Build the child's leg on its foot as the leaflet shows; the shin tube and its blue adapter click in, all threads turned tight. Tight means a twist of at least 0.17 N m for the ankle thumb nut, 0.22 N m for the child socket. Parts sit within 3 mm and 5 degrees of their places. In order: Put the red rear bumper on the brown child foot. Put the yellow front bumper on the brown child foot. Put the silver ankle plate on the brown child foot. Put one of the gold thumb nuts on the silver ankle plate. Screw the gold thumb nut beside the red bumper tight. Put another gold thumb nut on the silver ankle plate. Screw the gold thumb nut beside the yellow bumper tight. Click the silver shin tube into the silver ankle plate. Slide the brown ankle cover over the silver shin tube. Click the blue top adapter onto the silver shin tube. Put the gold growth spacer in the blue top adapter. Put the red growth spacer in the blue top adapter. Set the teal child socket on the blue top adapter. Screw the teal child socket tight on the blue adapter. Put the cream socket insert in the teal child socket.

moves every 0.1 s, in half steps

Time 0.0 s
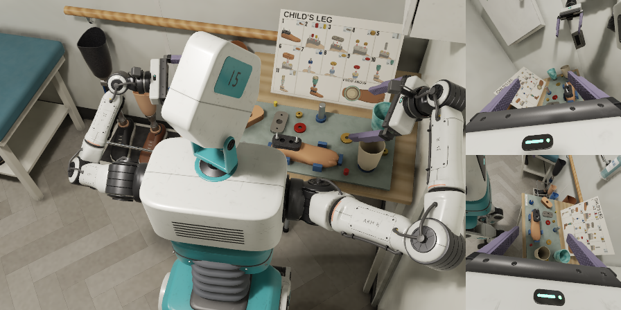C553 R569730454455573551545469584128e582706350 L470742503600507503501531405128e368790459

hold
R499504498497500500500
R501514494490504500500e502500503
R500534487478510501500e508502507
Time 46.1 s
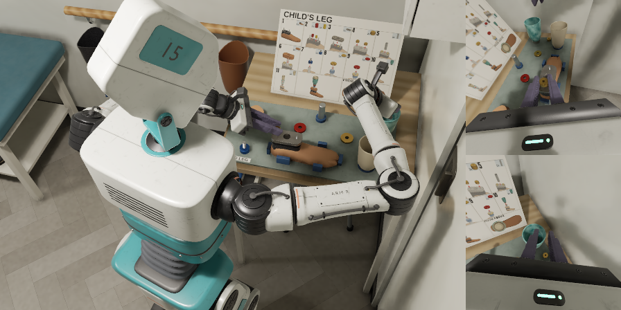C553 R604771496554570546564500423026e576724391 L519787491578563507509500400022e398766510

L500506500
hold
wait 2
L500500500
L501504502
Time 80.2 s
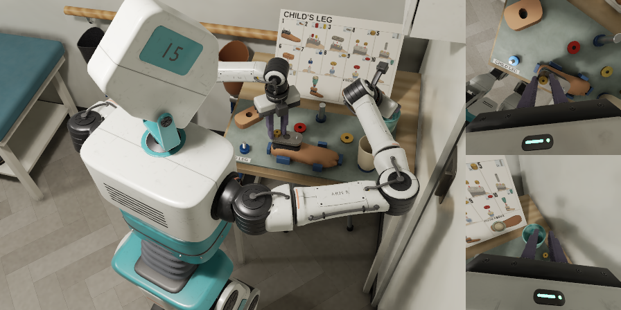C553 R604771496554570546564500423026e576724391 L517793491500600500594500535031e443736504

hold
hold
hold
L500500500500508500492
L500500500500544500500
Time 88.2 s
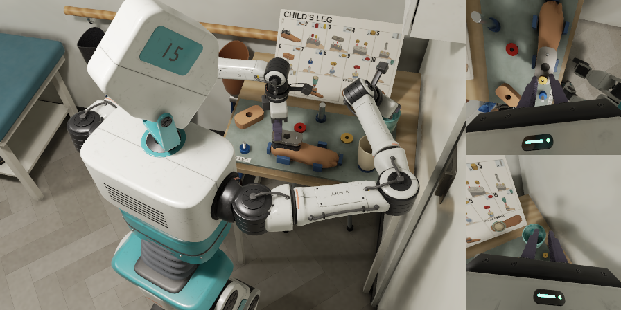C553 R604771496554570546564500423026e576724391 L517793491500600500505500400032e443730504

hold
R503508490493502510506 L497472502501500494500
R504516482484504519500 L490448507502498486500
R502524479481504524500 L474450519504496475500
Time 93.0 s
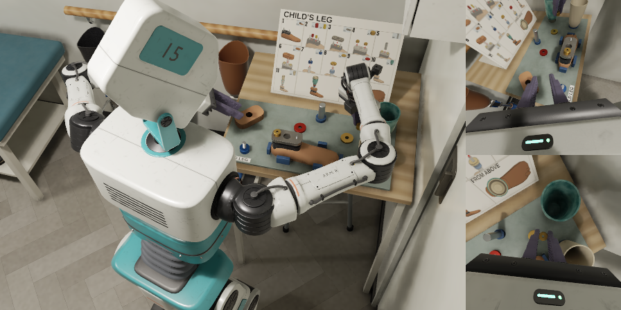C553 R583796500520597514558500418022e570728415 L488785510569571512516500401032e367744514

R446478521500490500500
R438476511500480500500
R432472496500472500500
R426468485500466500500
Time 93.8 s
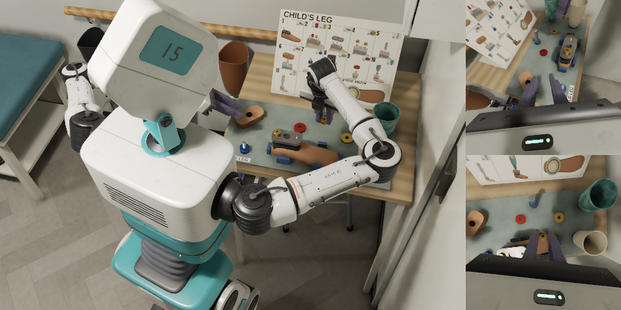C553 R552783496512597522588500452022e571723411 L488785510569571511516500401032e367744514

R425470474498464501500
R425474474498464501500
R427484473498464501500
R434500475500468500500e500492497
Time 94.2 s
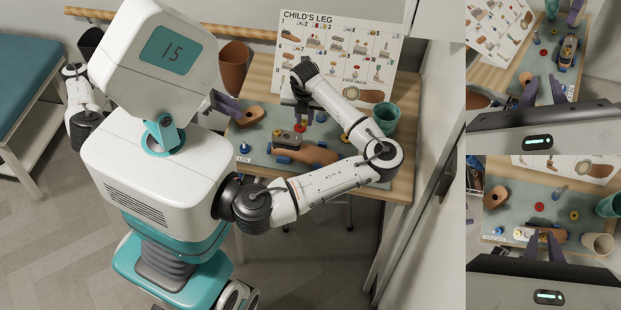C553 R536778490506597524597500478022e572721410 L488785510569571512516500401032e367744514

R461528484501482502500
R488548497500494503500
R500544500
R500528500
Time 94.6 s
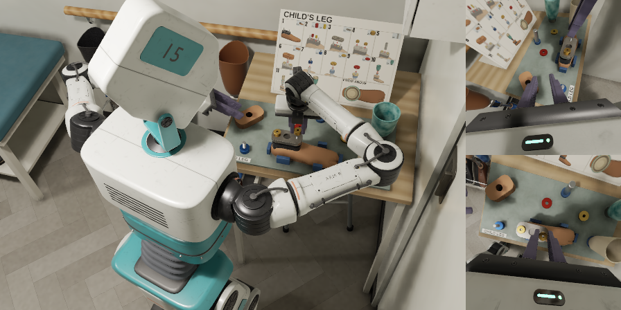C553 R533787489504597524599500483022e572724410 L488785510569571512516500401032e367744514

R500516500
R501510502
hold
hold
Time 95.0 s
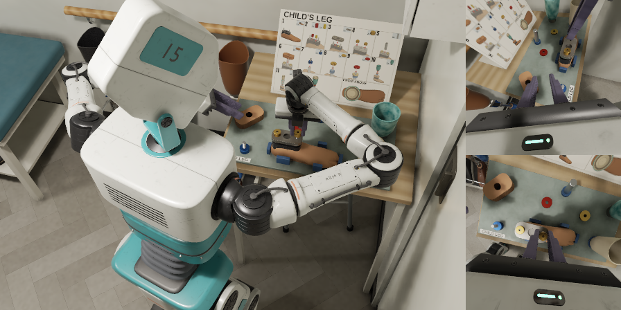C553 R533789489504597524599500483022e572725410 L488785510569571512516500401032e367744514

hold
R500500500
R500504500
R497508500
R498510501
R500512500
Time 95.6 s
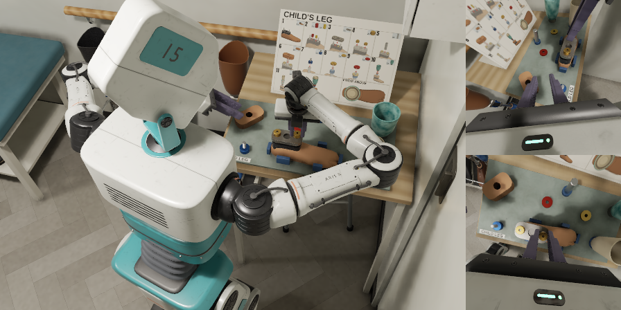C553 R533790489504597524599500483022e572725410 L488785510569571512516500401032e367744514

R500514500
R501498502
hold
hold
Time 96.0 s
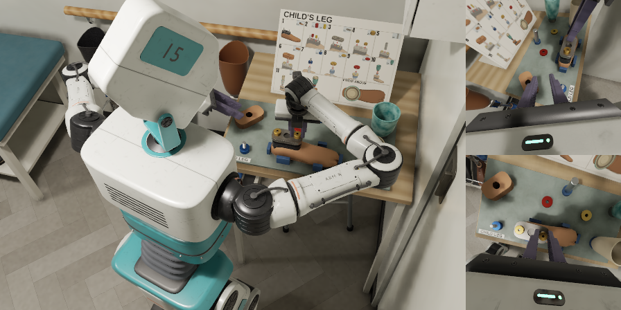C553 R533791489504597524599501483022e572726410 L488786510569571511516500401032e367744514

hold
hold
hold
R499502498
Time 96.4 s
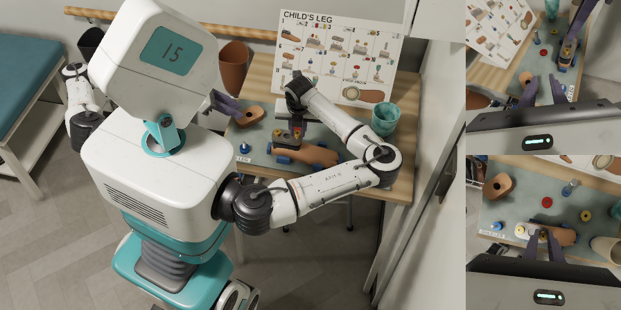C553 R533790489504597525599500483022e572725410 L488785510569571512516500401032e367744514

R499506498
R500508500
R500508500
R500508500
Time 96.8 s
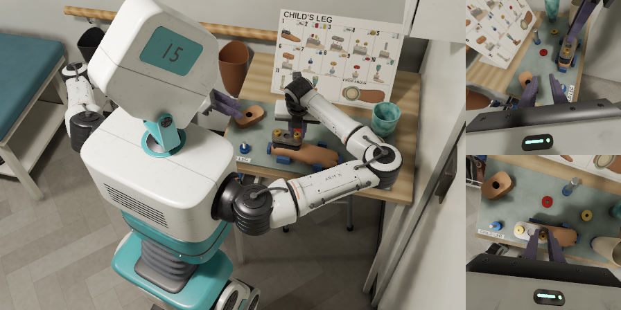C553 R533791489504597524599500483022e572726410 L488785510569571512516500401032e367744514

R500506500
R500508500
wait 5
R500508500
R499508498
R498508501
R498508504
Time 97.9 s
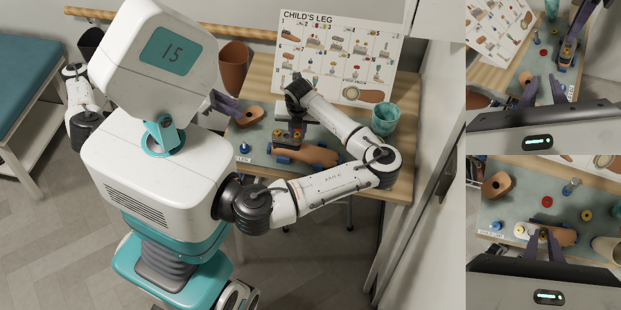C553 R533791489504597525599500483022e572726410 L488785510569571512516500401032e367744514

R500508503
hold
R501508502
hold
R503508500
R504508499
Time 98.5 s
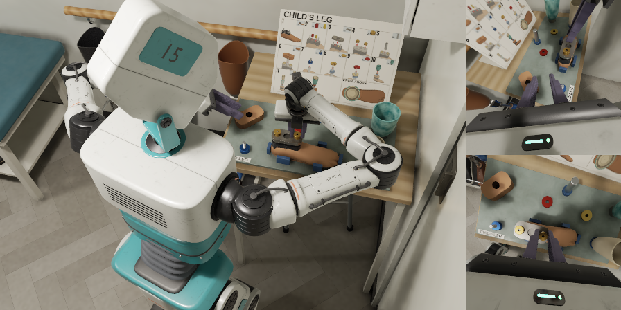C553 R533791489504597525599500483022e572726410 L488785510569571512516500401032e367744514

R503508498
hold
R503508498
R504508495
R501508494
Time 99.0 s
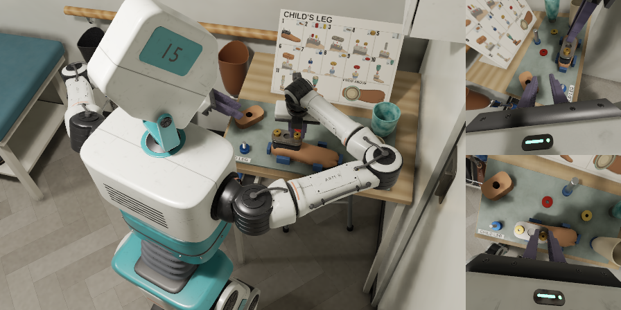C553 R533791489504597525599500483022e572726409 L488785510569571512516500401032e367744514

R499508496
hold
R498510497
hold
R496510498
R494510499
R494508502
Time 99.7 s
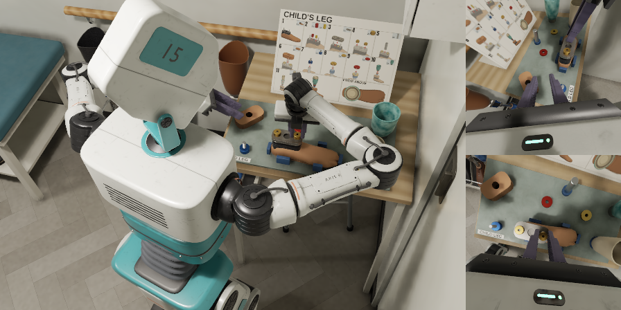C553 R533791489504597525598500483022e572726410 L488785510569571512516500401032e367744514

hold
R495508504
R498508504
R501508504
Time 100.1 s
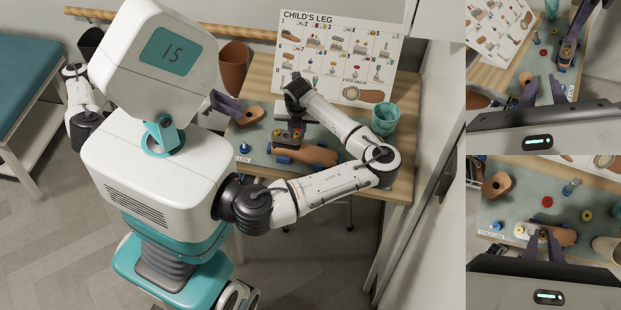C553 R532791489504597524598500483022e572726410 L488785510569571512516500401032e367744514

hold
R504508505500500500500
R505508504
R508508501
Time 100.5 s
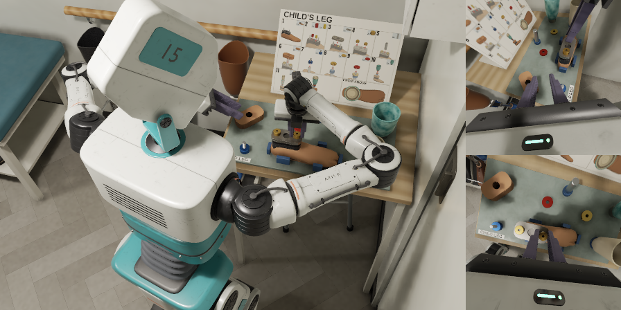C553 R533791489504597524599500483022e572726411 L488785510569571512516500401032e367744514

R510508500
R512508499
R510508497
R509508496
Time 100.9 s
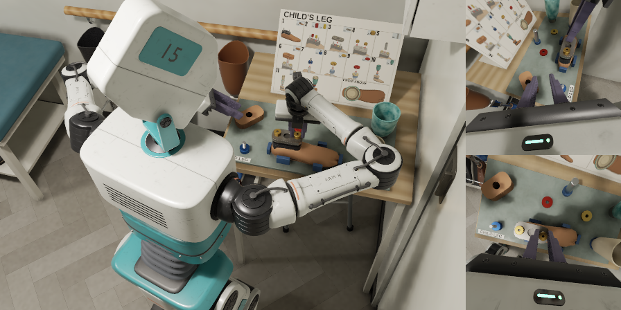C553 R533791489504597525599501483022e572727410 L488785510569571512516500401032e367744514

R511508494
R512508493
R511510492
hold
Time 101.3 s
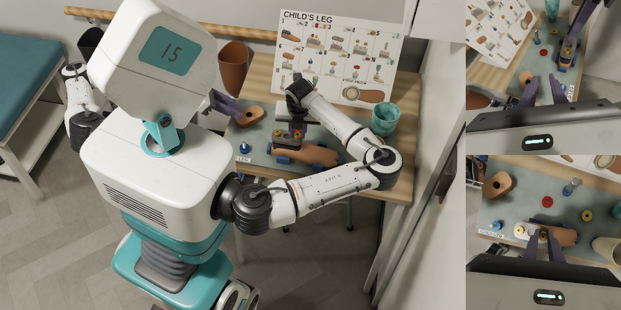C553 R533791489503597525599501484022e572727409 L488785510569571512516500401032e367744514

R510510493
R508510494
R505510496498500497500
R502510496
R500510497497498500500
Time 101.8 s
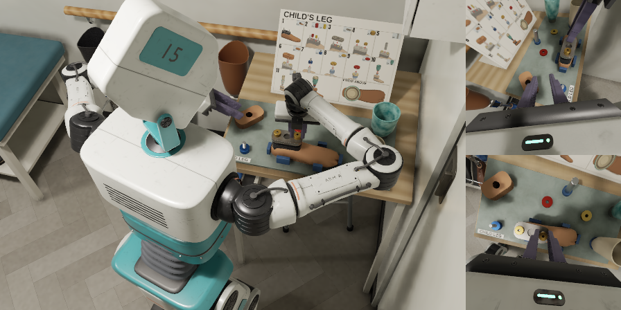C553 R533791489504597525599500484022e572727409 L488785510569571512516500401032e367744514

R499510498
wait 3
R496510498
R495508496
R493508498
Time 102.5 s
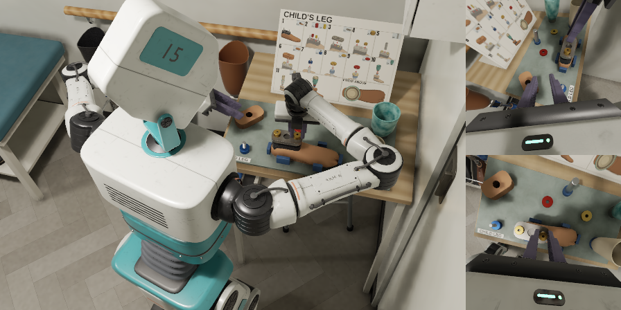C553 R533791489504597525599500484022e572727409 L488785510569571512516500401032e367744514

R493510498
R490508497
R490508500498500501500
hold
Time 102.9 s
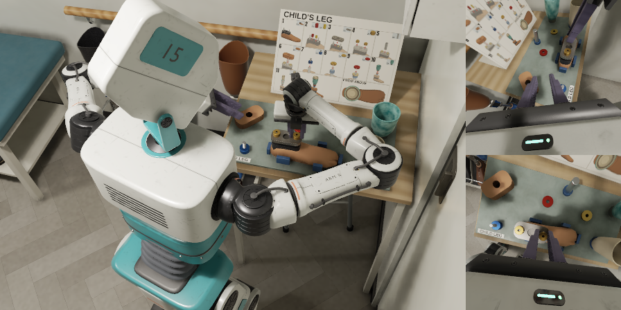C553 R532791489505597525599500484022e572727410 L488785510569571512516500401032e367744514

R490510500
R488508504
R486508505
R488508507
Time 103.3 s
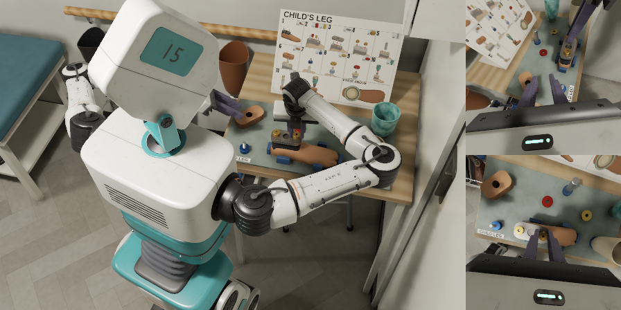C553 R532791489505597524599499483022e571726411 L488785510569571512516500401032e367744514

R500500500500500500500
hold
hold
hold
hold
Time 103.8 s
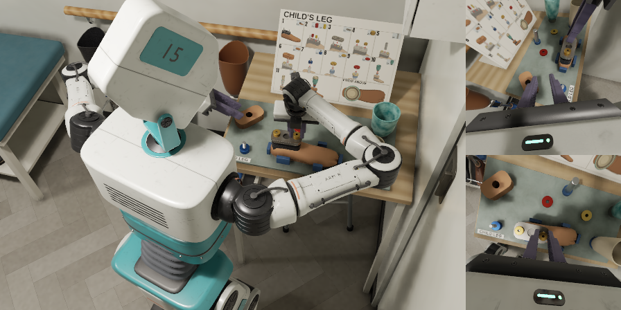C553 R532791489505597525599499483022e572727410 L488785510569571512516500401032e367744514

R498500501500500500510
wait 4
R500500500
hold
hold
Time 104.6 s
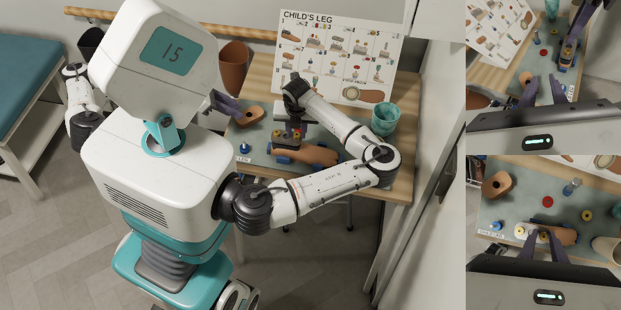C553 R532791489505597524599499483032e572726411 L488785510569571512516500401032e367744514

R500502497485500504500
R501502494472500506500
R501502494468500507500
R500504493471492504500
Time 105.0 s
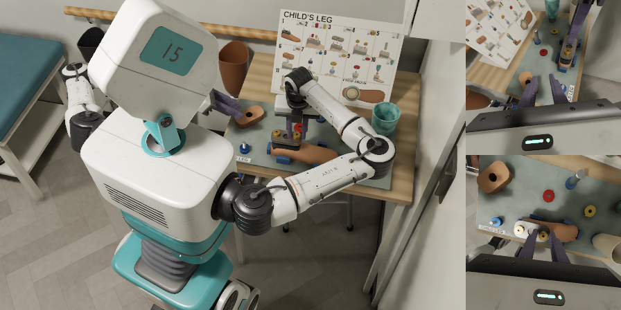C553 R532792488501600508599500483032e569726417 L488785510569571512516500401032e367744514

R499502496481454502500
R499500498493414500500
R500500500500396500500
R500500500502392499500
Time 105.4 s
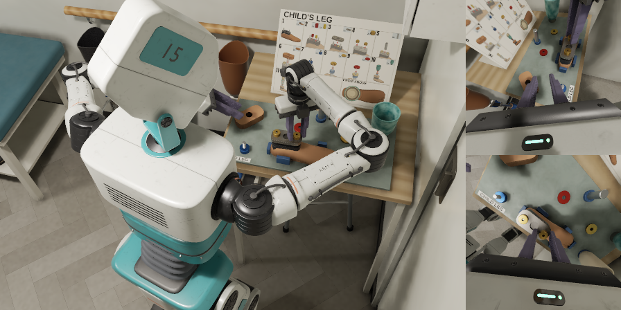C553 R532792487500600500593500537032e567726421 L488785510569571512516500401032e367744514

R500500500500392500500
R500500500500394500500
R500502500500394500500
R500500500500392500500e502496499
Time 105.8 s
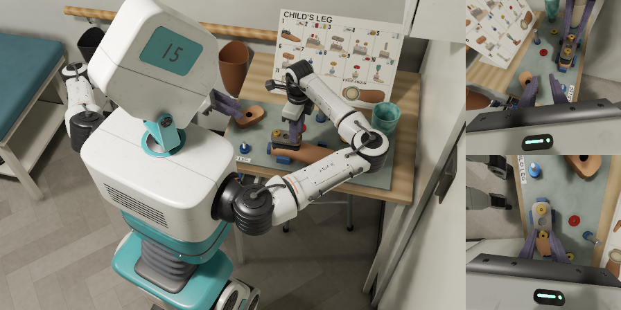C553 R532792487500600500537500593032e567726421 L488785510569571512516500401032e367744514

R500500500500392500500
R500500500500392500500
R500500500498392501500
R501500502500392500500
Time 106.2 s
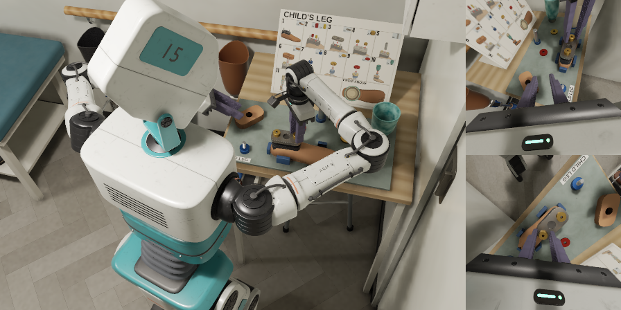C553 R532792487500600500466500594032e567726421 L488785510569571512516500401032e367744514

R500500500500392500500
R500500500500392500500
R500500500500394500500e501494502
R500500500500400500500
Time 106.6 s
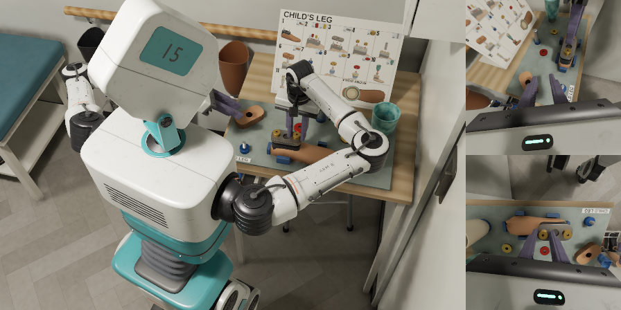C553 R532792487500600500405500530032e567726421 L488785510569571512516500401032e367744514

R500500500500428500500
R500500500500460500500
R500500500500482500500
R500500500500494500500
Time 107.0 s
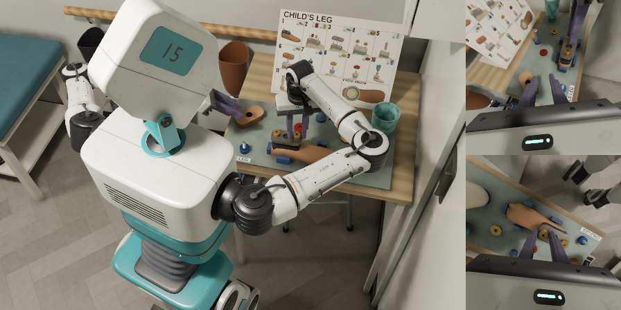C553 R532792487500600500400500493032e567726421 L488785510569571512516500401032e367744514

R500500500500498500500
hold
hold
R500500500500500500486
hold
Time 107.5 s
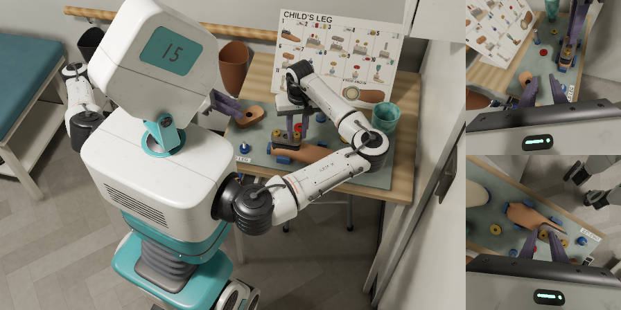C553 R532792487500600500400500492032e567726421 L488785510569571512516500401032e367744514

hold
hold
R500500500500526500500
R500500500500568500495
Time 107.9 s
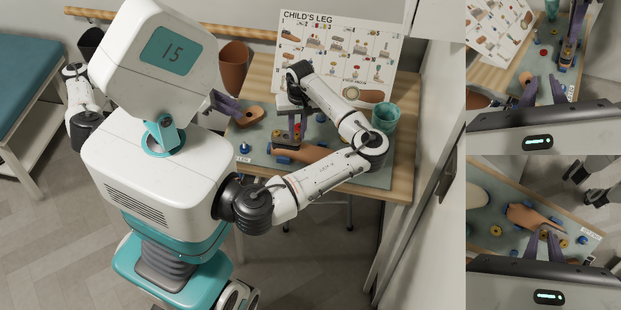C553 R532792487500600500400500500021e567726421 L488785510569571512516500401032e367744514

R500500500500598500500
R500500500500606500500
R500500500500608500500
R500500500500608500500e500496503
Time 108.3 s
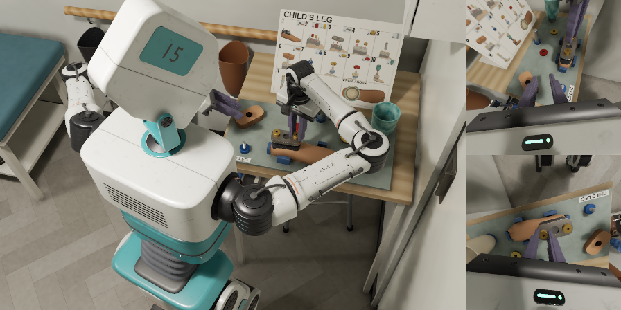C553 R532792487500600500428500570021e567726421 L488785510569571512516500401032e367744514

R498500501500608500500
R498500501500608500500
R498500501500608500500
R498500501500608500500
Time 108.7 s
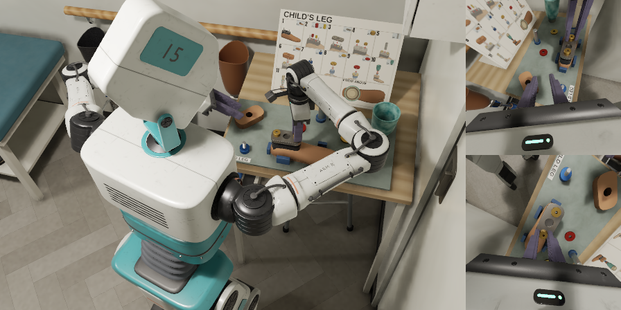C553 R532792487500600500503500600021e567726421 L488785510569571512516500401032e367744514

R498500501500608500500
R498500501500608500500e502496499
R498500501502608499500
R498500501502608499500
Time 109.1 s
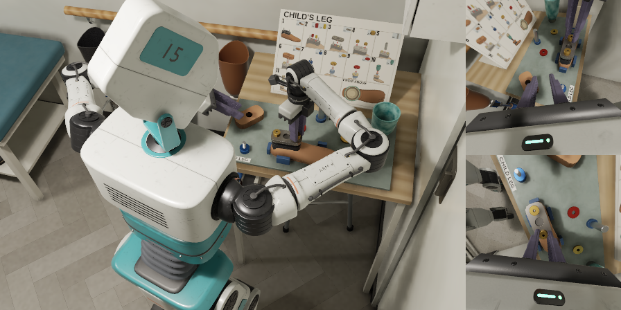C553 R532792487500600500568500573021e567726421 L488785510569571512516500401032e367744514

R498502501500608500500
R498500501500608500500
R498500501500608500500
R498500501502608499500e502496499
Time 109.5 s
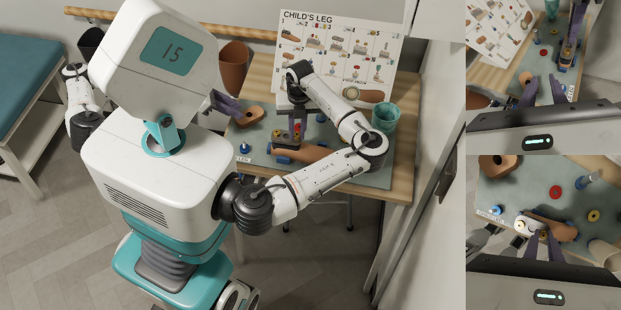C553 R532792487500600500599500490021e567726421 L488785510569571512516500401032e367744514

R500500500502608499500
R500500500500608500500
R500500500500608500500
R500500500500608500500
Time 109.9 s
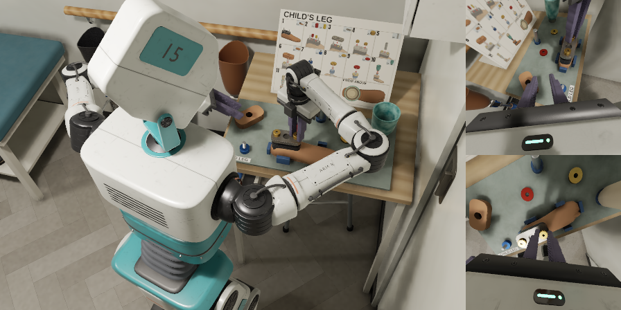C553 R532792487500600500560500420021e567726421 L488785510569571512516500401032e367744514

R500500500500608500500
R500500500500608500500e500496503
R500500500500608500500
R500500500500608500500
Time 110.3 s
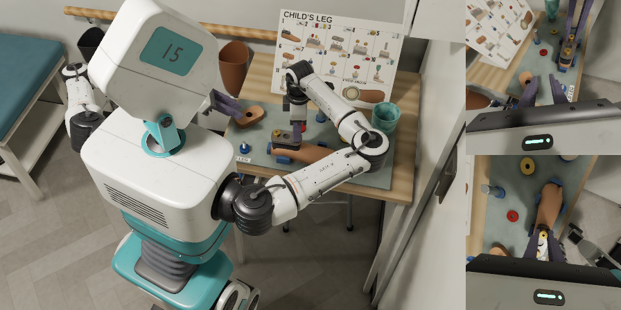C553 R532792487500600500483500402021e567726421 L488785510569571512516500401032e367744514

R500500500500584500500
R500500500500540500500
hold
hold
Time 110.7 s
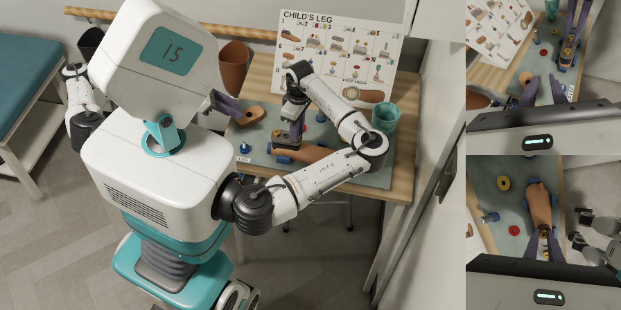C553 R532792487500600500447500415021e567726421 L488785510569571512516500401032e367744514

R500500500500500500511
hold
hold
hold
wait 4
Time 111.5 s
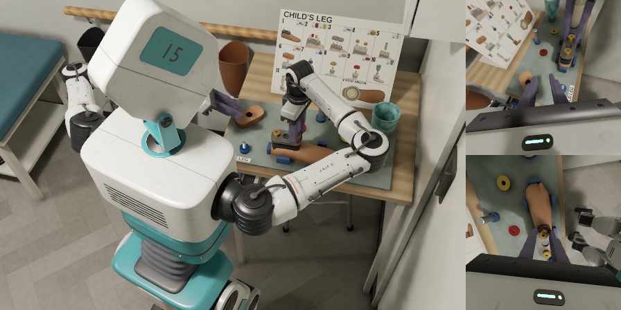C553 R532792487500600500447500415032e567726421 L488785510569571512516500401032e367744514

R500500500500492500500
R500500500500454500500
R500500500500414500500
R500500500500396500500
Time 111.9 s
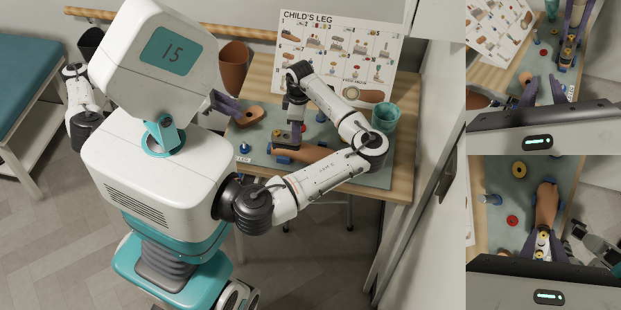C553 R532792487500600500488500401032e567726421 L488785510569571512516500401032e367744514

R500500500500392500500e501494502
R500500500500392500500
R500500500500392500500
R500500500500392500500
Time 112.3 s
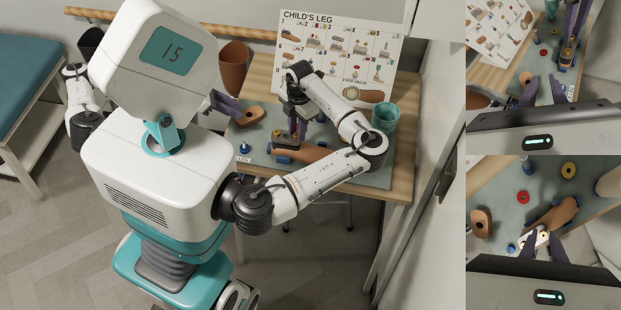C553 R532792487500600500565500424032e567726421 L488785510569571512516500401032e367744514

R500500500500392500500
R500500500500392500500
R500500500500392500500
R500500500500392500500
